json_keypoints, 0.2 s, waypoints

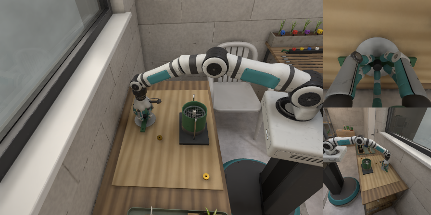R 779 -32 47, 0 0 -100, 67 74 0, 33, tips 0 -24 147, 24 -8 146, 15 20 146, -14 20 147, -24 -8 147. Base. Camera 411 694 903, 23 -67 -70, -96 -27 -6
{"arm": {"points": [779.0, -31.4, 166.9, 761.1, -51.2, 46.9, 796.5, -11.8, 46.9], "thumb": [0.0, -24.3, 146.7], "index": [24.3, -8.0, 146.2], "middle": [14.7, 20.1, 146.5], "ring": [-14.2, 19.6, 146.9], "little": [-24.0, -7.8, 146.7]}, "base": [0.0, 0.0, 0.000]}

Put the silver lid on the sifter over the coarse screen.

{"arm": {"points": [779.0, -31.5, 167.1, 764.2, -47.9, 47.1, 793.5, -15.2, 47.0], "thumb": [0.0, -19.3, 146.8], "index": [20.3, -7.0, 146.2], "middle": [11.7, 16.1, 146.4], "ring": [-11.2, 14.6, 146.9], "little": [-19.0, -5.8, 146.7]}, "base": [0.0, -0.2, 0.000]}
